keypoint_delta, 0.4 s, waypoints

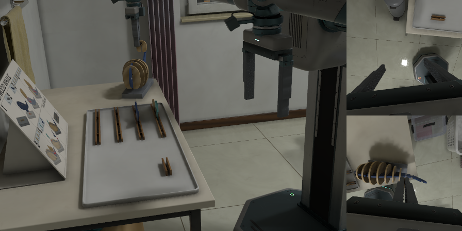R -182 423 1982, 1 100 -1, 20 1 98, 5. L 199 368 996, 0 100 0, -39 0 92, 128. Base. Camera 1353, -2 36 93, 100 5 0

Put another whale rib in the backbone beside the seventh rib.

R498526510501500506498500497 L500500500500500500500500500 B500500500
